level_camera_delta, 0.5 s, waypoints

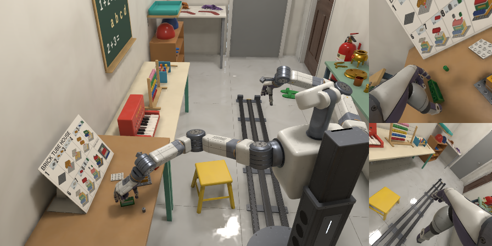R 458 842 1481, 0 100 0, -18 0 98, 96, tips 15 -12 123, 21 106 124, 4 106 125, -13 107 122, -28 104 102. L -290 1032 922, 0 100 0, 97 0 23, 51, tips 15 -2 125, 15 -92 125, 7 -44 74, -10 -40 66, -21 -39 59. Base. Camera 1076, -1 56 83, 100 2 0

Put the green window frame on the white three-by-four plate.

R500500500 L500504500500500500493t500495500i500505500m500500500l500500500 B500500500
